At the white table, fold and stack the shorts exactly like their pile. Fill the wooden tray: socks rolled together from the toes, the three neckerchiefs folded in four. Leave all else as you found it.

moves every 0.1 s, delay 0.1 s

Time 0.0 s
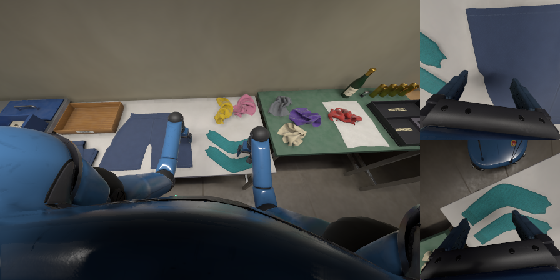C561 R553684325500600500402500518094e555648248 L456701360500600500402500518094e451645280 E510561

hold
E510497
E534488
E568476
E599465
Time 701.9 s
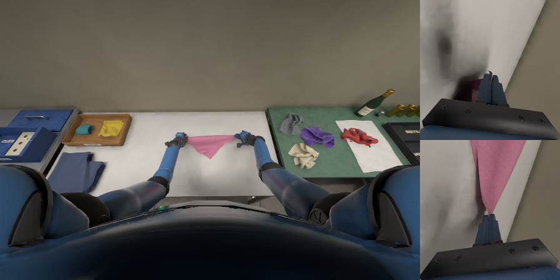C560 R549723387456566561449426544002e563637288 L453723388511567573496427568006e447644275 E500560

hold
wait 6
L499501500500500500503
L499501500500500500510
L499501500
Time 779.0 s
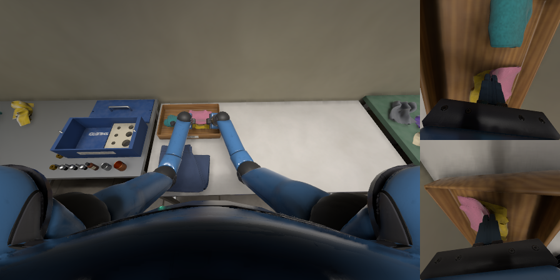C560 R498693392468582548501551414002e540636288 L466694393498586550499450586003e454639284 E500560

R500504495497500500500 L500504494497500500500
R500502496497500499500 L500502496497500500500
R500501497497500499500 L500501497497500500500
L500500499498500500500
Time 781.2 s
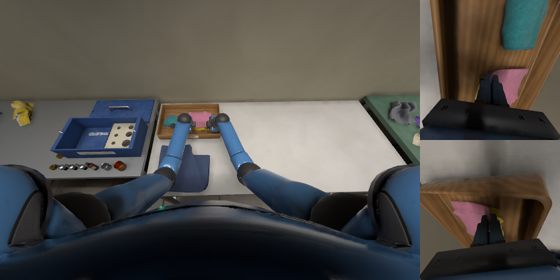C560 R498696388468585543501545411007e541637287 L466696389498589546499454589007e454640283 E500560

R500499500 L500499500
hold
hold
hold
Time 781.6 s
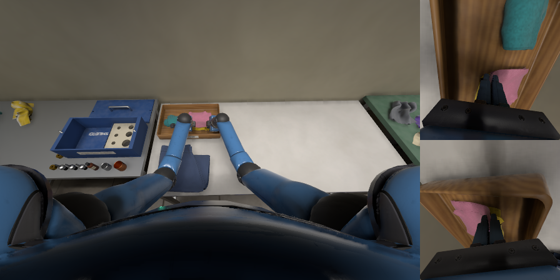C560 R498695388469585543501545411013e540637287 L466696389498589546499454589014e454640283 E500560

hold
R500499500500500501507 L500499500500500500507
hold
R500499499
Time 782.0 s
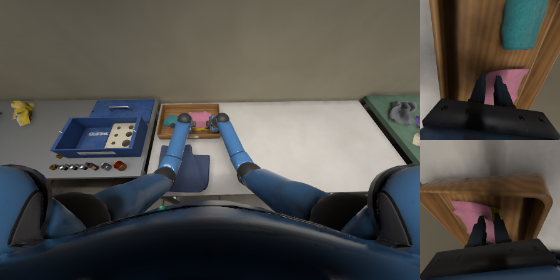C560 R498695388468585543501545411021e541637287 L466696389498589545499454589022e454640283 E500560

R500499499 L500499499
R500498500 L500498499
R500498499 L500498499
R500497498 L500497498
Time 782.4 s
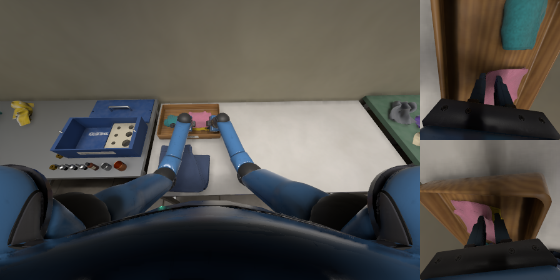C560 R498695388468585543501545411021e541637287 L466695389498589545499455589022e454640283 E500560

R500497496 L500497496
R500496495 L501496495
R500496494 L500496494
R500495494 L500496494
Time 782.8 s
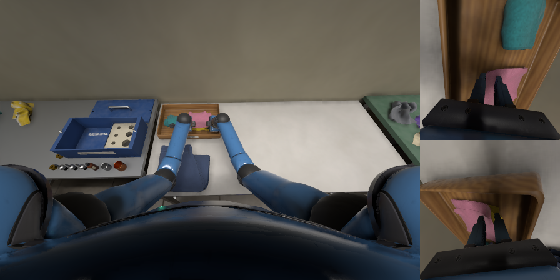C560 R498693386468585543501545411021e541638285 L466694387498589546499454589022e453641281 E500560

R500495494 L500495494
R500495495 L500494495
R500494495 L500494495
R500493495 L500494495
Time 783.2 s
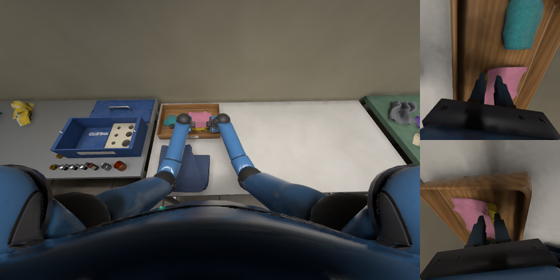C560 R498691384468585543501545411021e542639283 L466692385498589546499454589022e453642279 E500560

R500492494 L500493494
R500492493500501499503 L500491493500499500503
R501489493499505499500 L499488492500496498500
R504486491498509499506 L496486491499493496505
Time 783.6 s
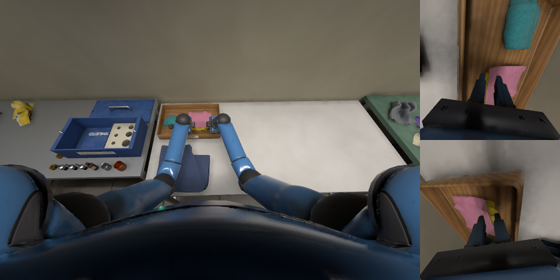C560 R498688381470585543500545411021e542641280 L466688382498589546498454589022e453643276 E500560

R508482488498511499500 L492482489499492496500
R510479486498511499500 L490479487500492496508
R512476485498511499500 L487476485500491495500
R515474485497511499505 L485475484499491495509
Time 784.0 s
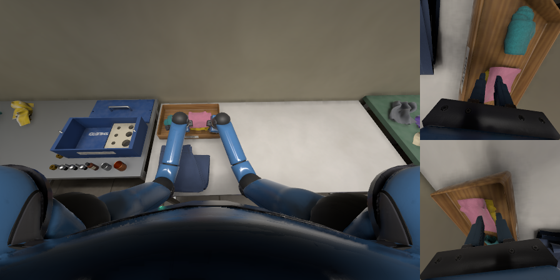C560 R502679376478587545486543411027e542643275 L463680376498589545484455588030e451645272 E500560

R516473485497511499500 L484474484499491495500
R517474484498512499500 L483474484499491496503
R517475485498512499500 L484475485499492496500
R516476486497511499505 L485476486499492495503
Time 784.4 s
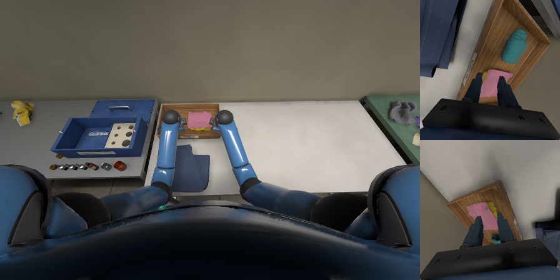C560 R508669370486588545472540413032e543644273 L456670370499590544471458586035e449645270 E500560

R514480488497511499500 L486479487499491495500
R512483490498511499500 L488483490499491496500
R509488493498511499500 L492488493499492496500
R505492496497511499500 L495492496500492496500
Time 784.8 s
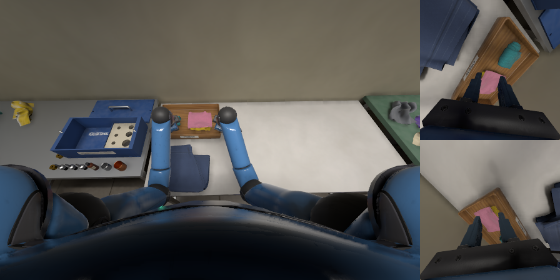C560 R514660365494590544458538417037e543644273 L450661365500590543457461582038e448646269 E500560

R502496498 L497496498500495497500
R501499500500502499503 L499499499499498499503
R500500500
R500499500500500500500
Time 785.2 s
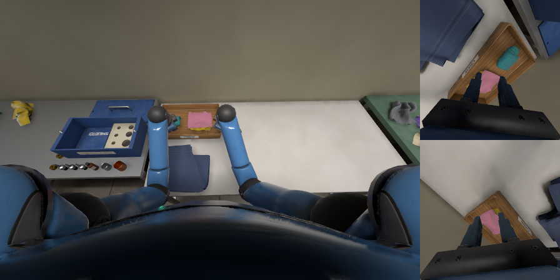C560 R516658363500591542451537421037e542643274 L449659364500591542449464578038e447646270 E500560

hold
hold
hold
E507497
E528489
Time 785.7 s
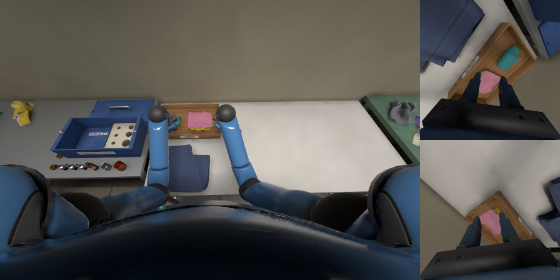C560 R517658363500591542450537422040e542643274 L450659364500591542450464579041e448646270 E500560

R500500499 E560477
E593464
E621453
E638446
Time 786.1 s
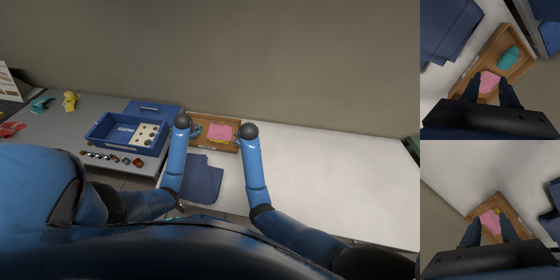C553 R560661348514591540427537443040e554646255 L497662371514591540479464591041e464648283 E520552

E642445
E632449
E610457
E578470
